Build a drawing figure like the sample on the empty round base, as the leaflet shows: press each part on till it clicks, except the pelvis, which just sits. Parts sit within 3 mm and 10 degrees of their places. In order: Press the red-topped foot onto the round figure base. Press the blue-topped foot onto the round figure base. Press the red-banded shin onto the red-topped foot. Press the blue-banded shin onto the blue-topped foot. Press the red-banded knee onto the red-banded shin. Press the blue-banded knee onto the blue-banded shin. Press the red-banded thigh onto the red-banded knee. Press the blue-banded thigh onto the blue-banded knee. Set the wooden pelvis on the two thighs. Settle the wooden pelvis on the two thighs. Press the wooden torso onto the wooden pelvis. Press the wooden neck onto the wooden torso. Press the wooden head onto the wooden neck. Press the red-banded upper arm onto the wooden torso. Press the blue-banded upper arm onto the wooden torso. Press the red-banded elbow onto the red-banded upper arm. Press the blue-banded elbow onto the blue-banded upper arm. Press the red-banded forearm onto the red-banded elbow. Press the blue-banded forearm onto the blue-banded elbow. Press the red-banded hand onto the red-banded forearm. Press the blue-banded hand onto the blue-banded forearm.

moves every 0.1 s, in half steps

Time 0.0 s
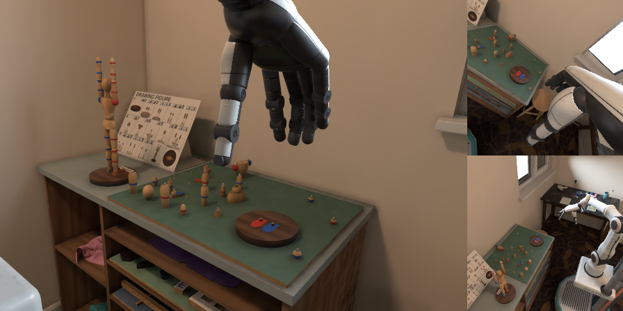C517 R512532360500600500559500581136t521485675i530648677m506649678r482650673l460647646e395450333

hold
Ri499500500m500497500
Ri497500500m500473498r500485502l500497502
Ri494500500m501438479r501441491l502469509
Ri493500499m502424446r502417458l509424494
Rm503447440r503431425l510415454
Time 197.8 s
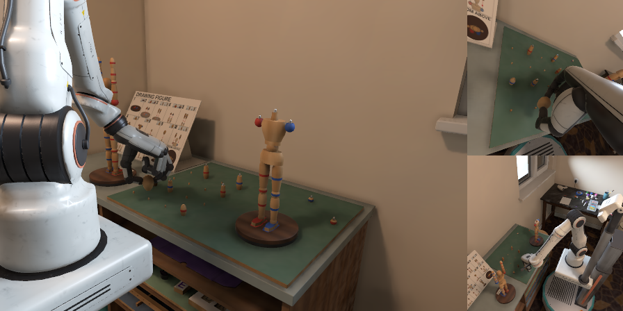C517 R443597476500600501595500533013t524541654i525589656m509562591r486558581l469559573e425454394

Rm500502498r500502498l500501498
hold
R502496498500498500500
R504478499500496498500
R512456498500494498500
R535442496500490500500
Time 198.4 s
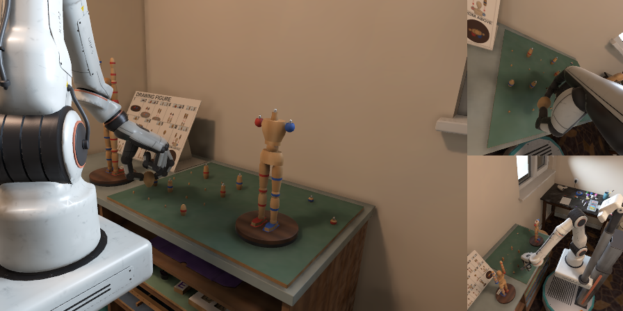C517 R444592476501600501594499535014t524541654i525589656m509563590r486560580l469560572e426453389

R560436494500486500500
R576434493500486500500
R583436492500484500500
R583438492500482498500
R583436492503484496500
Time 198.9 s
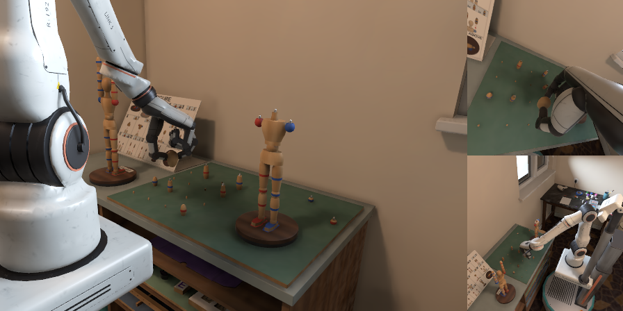C517 R464575474500600500587500549014t524541654i525589656m509563589r486560580l469560572e430450370

R583436488503484496500
R582436485500484498500
R580434481500484498500
R579434477501484496500
R574436470501484496500
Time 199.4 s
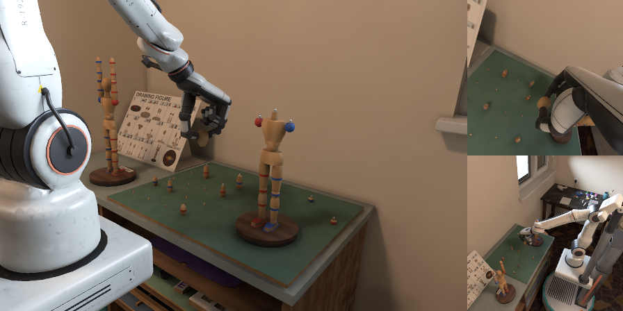C517 R484559470500600501579499561014t524541654i525589656m509563589r486560580l469560572e426450358

R570438467500484498500
R567438463501484496500
R564442460501486496500
R562440456500486498500
R561440449498484498500
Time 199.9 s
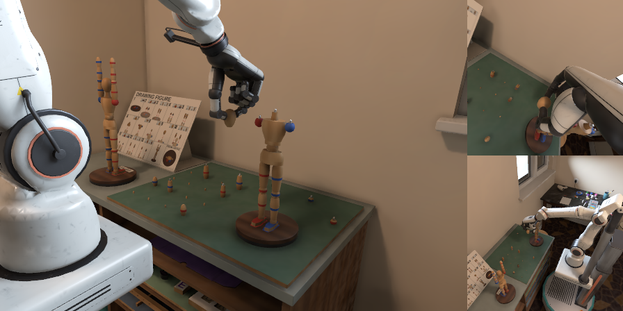C517 R504541459502600503568497573014t524541654i525589656m509563589r486560580l469560572e419451354

R562438446498484498500
R560440443498484498500
R559438441498482500500
R559438439498482500500
R558450443500484500500
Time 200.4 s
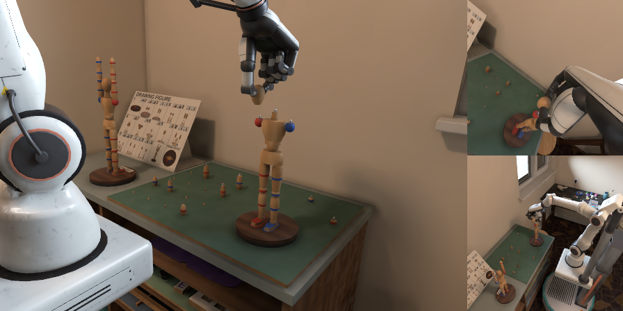C517 R519525444503600503556496582014t524541654i525589656m509563589r486560580l469560572e416451358

R553470448500484500500
R539494460498488500500
R517522481
R503528496
R498516500
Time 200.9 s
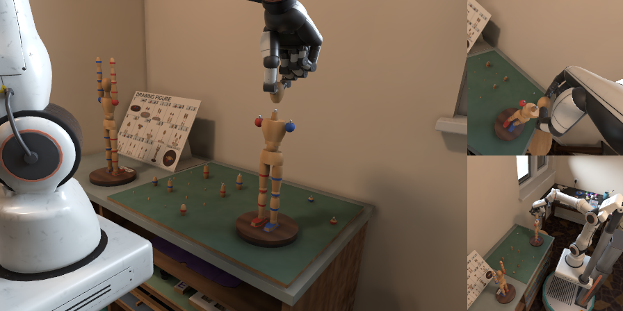C517 R529523434503600504548495588014t524541654i525589656m509563589r486560580l469560572e420450362

hold
hold
hold
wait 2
R498500500
hold
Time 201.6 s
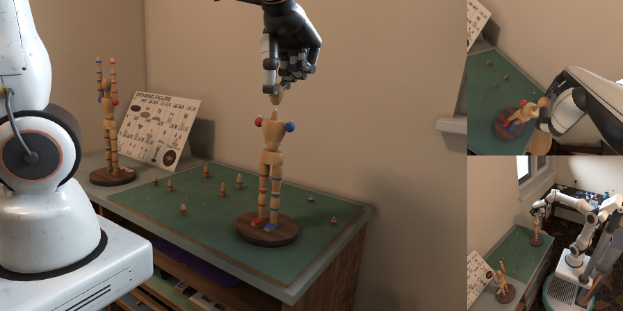C517 R528524434503600503548496588014t524541654i525589656m509563589r486560580l469560572e420450362

hold
R500500500
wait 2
R500502498502500498500
R500506498505500495500
R500508498505500495500
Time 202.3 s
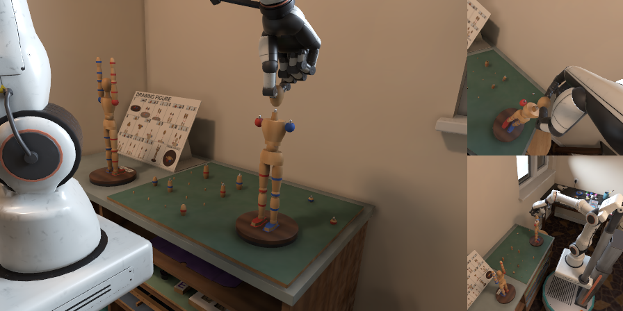C517 R528525435505600505548493588014t524541654i525589656m509563589r486560580l469560572e419450362

R498506500
R498504500
R498506500
R500508500
R500508500
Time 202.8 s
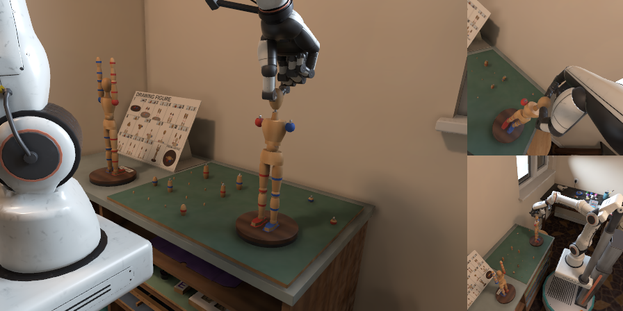C517 R528526435506600506548492587014t524541654i525589656m509563589r486560580l469560572e419450362

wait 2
R500506500t502510497i502491497l500499501
Rt502518493i503484493m500500502r500500501l501499502
R500510498t503525489i504477488m500500501l501499501
R500514498t503525489r499501500l501500500
R500518500t504526489i505476488m500501499
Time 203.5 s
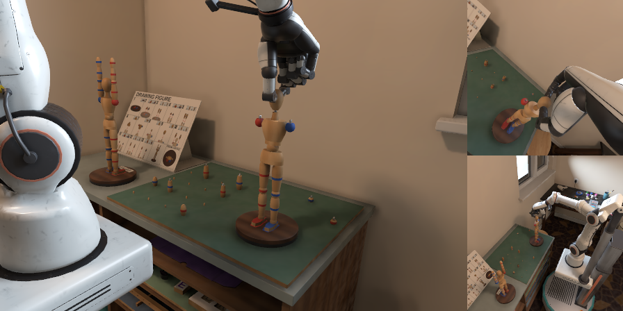C517 R529527435506600506548492587013t524542654i525589656m509563591r486560581l469559573e419450362

R500522500
R498524500m500500499r500501499
R498524500
R498522500
R498522500
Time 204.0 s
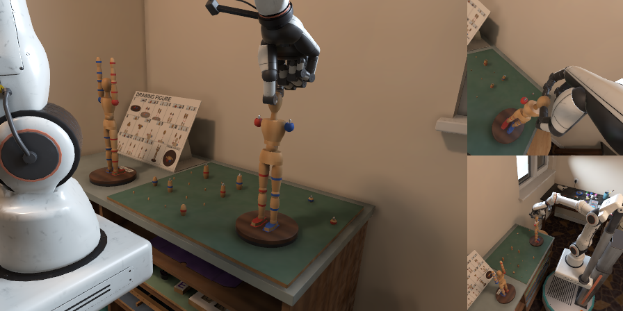C517 R529528435506600506548491587012t524543653i534588656m509564589r486561580l469559573e419450362

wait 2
R496516499t501513496i496486494
R498510500t501500500i500499500
R498506502t500499500i501500500
R498504502t501498500i502502500
R498500500t501498500i501502500
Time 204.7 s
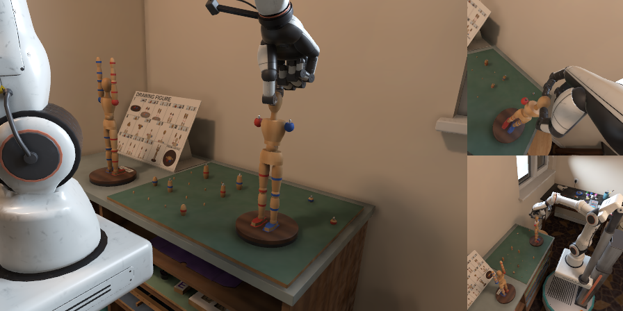C517 R528529435506600506548492587015t523540654i534590656m509564589r486561580l469559573e419450362

Rt500498500i500503500m500500501r500500501l500500501
R500498500t500492500i496509500m500499507r500500504l501498505
R500498500t500493501i494508500m500499508r500496508l500498504
Rt500497501i493505500m500500509r500498505l501496505
Rm500500508r500496506l501497505
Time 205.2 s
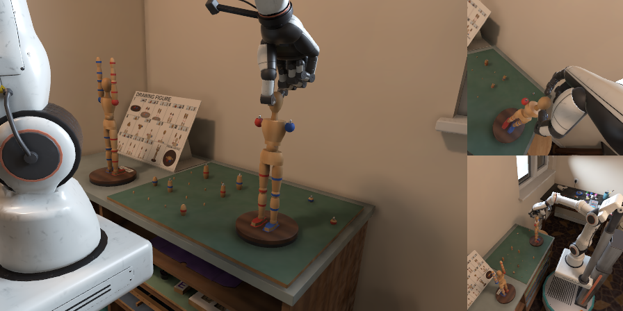C517 R528528435506600506548492588027t524533654i528599656m509563598r486558587l469556578e419450362

Ri496500500m500499507r500498505
hold
Ri498500500r500500503l501501502
Rm500500501r500501502
Rr500501502l500501502
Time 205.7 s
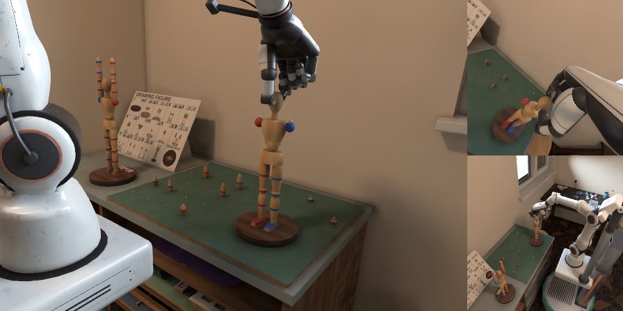C517 R528528435506600506548492587025t524534655i524599656m509562605r486556593l470555583e419450362

R500496500
R500478500
R498454502t500504500i500497500
R494432511500506500500t501506500i501495500
R485432526500514502500
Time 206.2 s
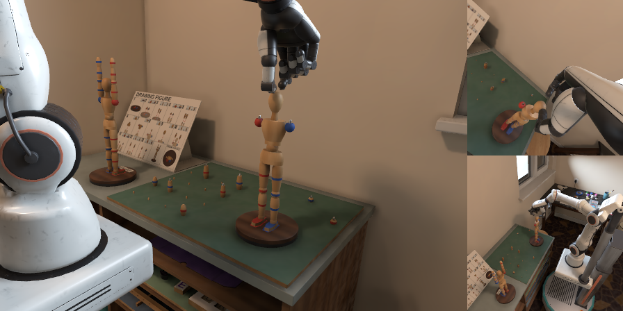C517 R528519436506600506549492587021t524537655i524597656m509562605r486557594l469555584e417450361

R473476550498522502500i500495500
R464528569498524502500i500496500
R459554572500524500500t500501500
R462560569500524500500t500500499i501498499
R462560567500524500500t500499500i500499500
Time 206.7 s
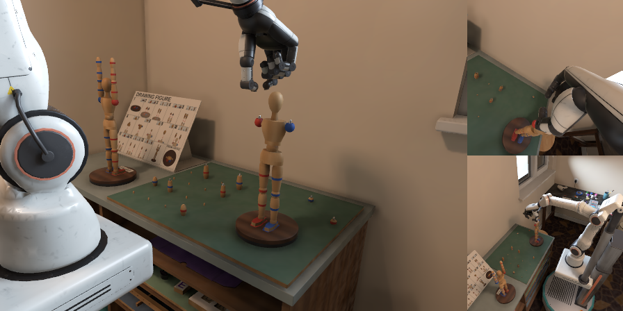C517 R520523451505600503566495575015t524540655i524592656m509562605r486557594l469555584e419451357

R465560565500522500500t500502499i500497499
R463558565502522500500t501509497i501491497m500500496r500501496l501501497
R463560565502524500500t500502500i500501500m499500500r499500500l501500501
R462560567502524500500m500500501r500500501
R462562569500524500500i499505502
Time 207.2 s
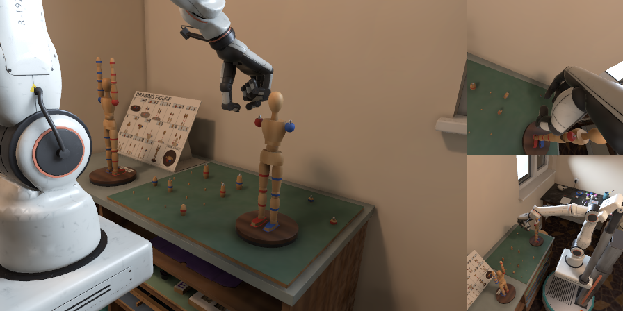C517 R510541471504600501583496556011t525544654i525590656m509562605r486557593l470555584e428449364

R462564571500526500500t500498501
R461566573502526502500
R461564573502526502500
R462564571502526502500
R460566570502526502500
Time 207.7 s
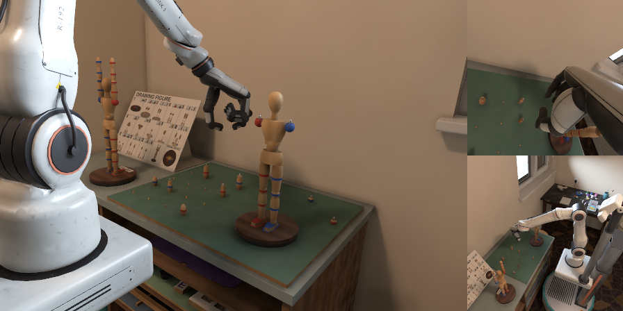C517 R499559492503600500594497533014t525542655i524591656m509562605r486557594l470555585e437452387

R460564570502526500500
R462564571502526500500
R462564571502526502500
R462564571502526502500
R462562571502524502500
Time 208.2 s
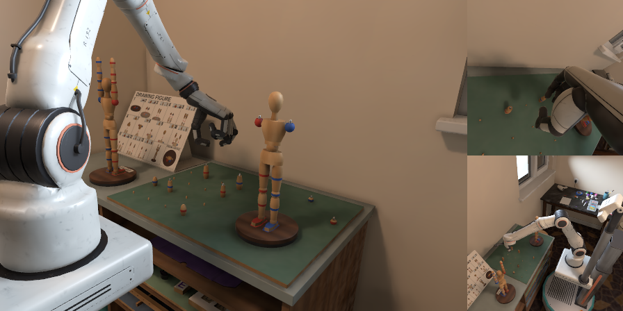C517 R488577512501600500600499507014t525542655i524591656m509562605r486557594l470555585e438464415

R465562565502524502500
R468566557502524502500
R477564541502520500500
R488554520502510500500
R497536504
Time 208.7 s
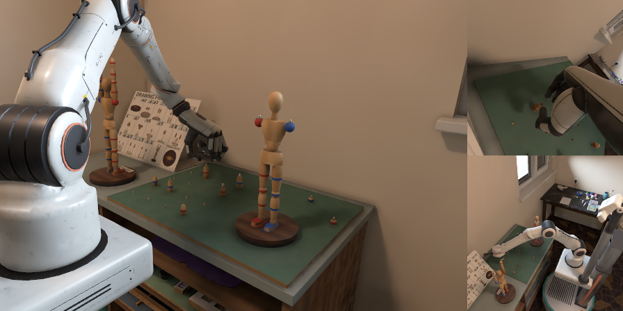C517 R481595526501600499599499488014t525542655i524591656m509562605r486557594l470555585e437482434

R500514498
hold
hold
hold
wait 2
R503496496
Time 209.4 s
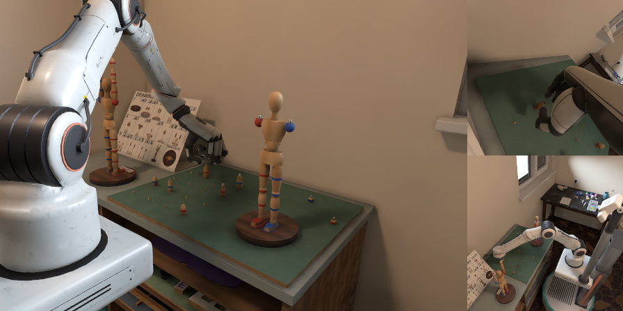C517 R481597526500600500599500488014t525542655i524591656m509562605r486557594l470555585e437482435

hold
hold
hold
R501514496500502500500
R501530496
